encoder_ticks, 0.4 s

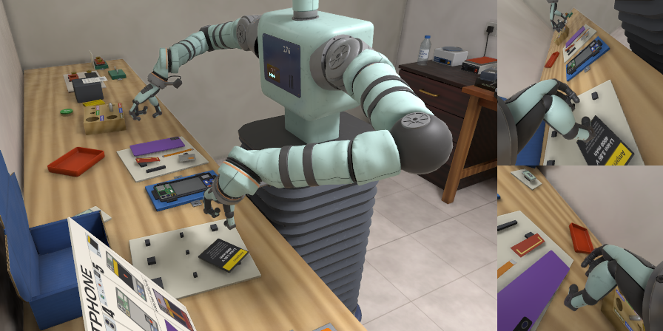R joints 7 79 -15 134 66 -77 76, 388 -329 100, 0 0 -100, 100 0 0, 25, tips 13 13 91, 14 64 92, 5 37 62. L joints 41 81 -56 119 113 -49 -26, 375 237 65, -2 -1 -100, -28 96 0, 20, tips 14 -17 91, 14 -62 92, 6 -37 62. Torso joints 289. Base. Camera 625 878 585, -39 -78 -49, -89 45 -1
2129,2949,1879,3568,2797,1175,2912,25,13,13,91,14,64,92,5,37,62,2519,2973,1411,3400,3331,1488,1754,20,14,-17,91,14,-62,92,6,-37,62,289,0,0,2048

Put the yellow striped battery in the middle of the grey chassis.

2131,2948,1878,3567,2798,1174,2912,25,13,13,91,13,65,92,6,37,62,2461,3033,1424,3380,3281,1590,1796,20,13,-17,91,13,-61,92,6,-37,62,289,0,0,2048
